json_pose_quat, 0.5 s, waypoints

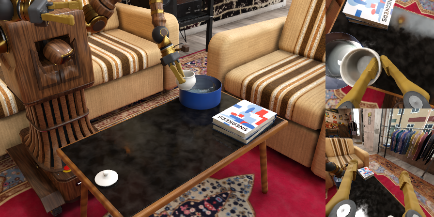R 455 -38 948, 64 76 -7, 75 -65 -14, 100. L 457 397 586, 52 12 -85, 50 -85 19, 4. Camera 1381 -459 1189, -67 54 -51, 64 77 -2
{"right": {"position": [0.455, -0.038, 0.948], "rotation": [0.332, -0.684, -0.259, -0.596], "gripper": 0.100}, "left": {"position": [0.457, 0.397, 0.586], "rotation": [0.020, 0.920, 0.277, 0.275], "gripper": 0.004}}

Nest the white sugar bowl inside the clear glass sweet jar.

{"right": {"rotation": [0.331, -0.684, -0.259, -0.596]}, "left": {"position": [0.451, 0.496, 0.590], "rotation": [-0.002, 0.904, 0.329, 0.275], "gripper": 0.000}}
